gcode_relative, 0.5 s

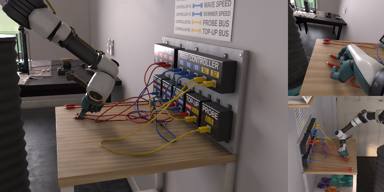R 158 -493 22, -12 50 -86, 83 53 19, 12, tips 17 28 106, 18 67 107, 6 43 74, -10 40 66, -21 39 59. Base. Camera -513 -1307 373, 76 59 -26, 62 -79 1

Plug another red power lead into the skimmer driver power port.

G91 G1 X-3.1 Y4.7 Z-18.4 A0.3 B-0.1 C0.3 S12.3
